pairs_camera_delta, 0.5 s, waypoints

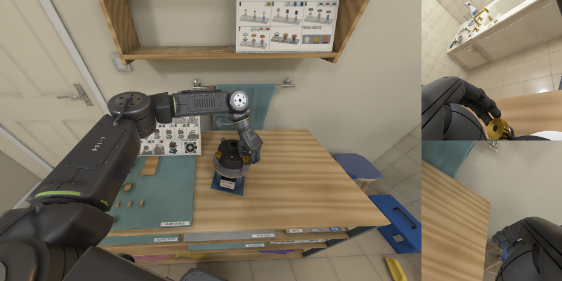R 478 75 264, 0 74 67, 31 -64 71, 81, tips 13 -10 103, 18 89 104, 3 90 105, -11 90 102, -24 88 86. L 127 64 508, 0 74 67, -62 -53 58, 25, tips 13 -21 105, 20 -58 106, 5 -58 106, -8 -34 51, -18 -33 46. Base. Head 18 42. Camera 616, 0 -74 -67

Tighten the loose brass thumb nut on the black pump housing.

R: position x=-1 y=+0 z=+0 | L: position x=-1 y=+0 z=+1 rotation rx=+0.0 ry=-42.7 rz=-38.5 thumb thumb_x=+0 thumb_y=+0 thumb_z=+0 index index_x=+0 index_y=+0 index_z=+0 middle middle_x=+0 middle_y=+0 middle_z=+0 ring ring_x=+0 ring_y=+0 ring_z=+4 little little_x=+1 little_y=+1 little_z=+2
